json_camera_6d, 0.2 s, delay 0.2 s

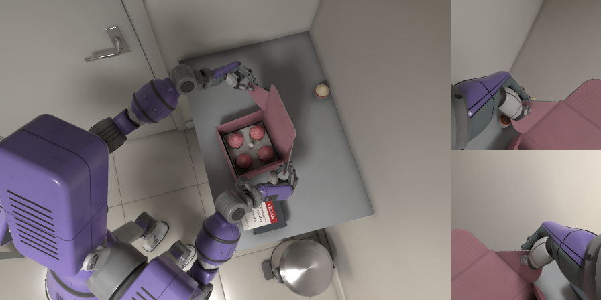R 185 50 1048, 36 -69 63, 92 38 -11, 0, tips 14 40 123, 25 52 126, 6 55 125, -10 41 58. L 84 -204 1113, 80 49 35, -44 87 -23, 0, tips 14 -40 123, 24 -52 126, 6 -56 124, -10 -40 60. Base. Camera 1250, 0 -25 -97
{"right": {"position": [0.185, 0.050, 1.048], "rotation": [0.164, -0.616, -0.771, 0.918, 0.382, -0.110], "gripper": 0.000, "thumb": [0.014, 0.040, 0.123], "index": [0.025, 0.052, 0.126], "middle": [0.006, 0.055, 0.125], "ring": [-0.010, 0.041, 0.058]}, "left": {"position": [0.084, -0.204, 1.113], "rotation": [0.415, -0.030, -0.909, -0.436, 0.870, -0.228], "gripper": 0.000, "thumb": [0.014, -0.040, 0.123], "index": [0.024, -0.052, 0.126], "middle": [0.006, -0.056, 0.124], "ring": [-0.010, -0.040, 0.060]}, "base": [0.000, 0.000, 0.000]}

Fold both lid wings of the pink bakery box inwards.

{"right": {"position": [0.154, 0.023, 1.055], "rotation": [0.239, -0.521, -0.820, 0.776, 0.609, -0.161], "gripper": 0.000, "thumb": [0.018, 0.049, 0.121], "index": [0.022, 0.043, 0.122], "middle": [0.005, 0.051, 0.123], "ring": [-0.010, 0.042, 0.056]}, "left": {"position": [0.079, -0.167, 1.104], "rotation": [0.380, -0.160, -0.911, -0.203, 0.946, -0.251], "gripper": 0.000, "thumb": [0.017, -0.048, 0.121], "index": [0.022, -0.042, 0.122], "middle": [0.005, -0.051, 0.122], "ring": [-0.010, -0.041, 0.057]}, "base": [0.000, 0.000, 0.000]}
